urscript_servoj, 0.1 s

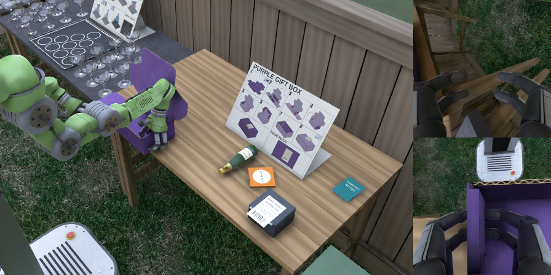R joints -10 18 49 16 52 -137 -28, 498 -127 793, -39 -7 -92, -1 100 -7, 5, tips 19 -11 128, 18 10 128, -18 11 128, -18 -11 128. L joints 42 -2 42 25 82 -104 -87, 460 284 690, 35 -70 -62, -26 56 -79, 46, tips 18 31 131, 18 -31 131, -18 -31 131, -18 31 131. Torso joints 695. Base. Camera -180 -1188 2033, 49 53 -69, 73 -68 0
servoj([-0.1675, 0.3228, 0.8600, 0.2852, 0.8989, -2.3914, -0.4950]) # right
rq_move(245) # right
set_thumb([0.019, -0.011, 0.128]) # right
set_index([0.018, 0.010, 0.128]) # right
set_middle([-0.018, 0.011, 0.128]) # right
set_ring([-0.018, -0.011, 0.128]) # right
servoj([0.7301, -0.0370, 0.7409, 0.4315, 1.4283, -1.8075, -1.5265]) # left
rq_move(162) # left
set_thumb([0.018, 0.031, 0.131]) # left
set_index([0.018, -0.031, 0.131]) # left
set_middle([-0.018, -0.031, 0.131]) # left
set_ring([-0.018, 0.031, 0.131]) # left
set_torso([0.695])
set_base([0.000, 0.000, 0.0000])

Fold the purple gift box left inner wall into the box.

servoj([-0.1627, 0.4015, 0.7769, 0.2325, 0.9082, -2.3943, -0.4949]) # right
rq_move(255) # right
set_thumb([0.019, -0.001, 0.121]) # right
set_index([0.018, -0.006, 0.117]) # right
set_middle([-0.018, -0.005, 0.117]) # right
set_ring([-0.018, 0.006, 0.117]) # right
servoj([0.7177, -0.1541, 0.9203, 0.4866, 1.4456, -1.9063, -1.3906]) # left
rq_move(161) # left
set_base([0.000, 0.000, 0.0002])
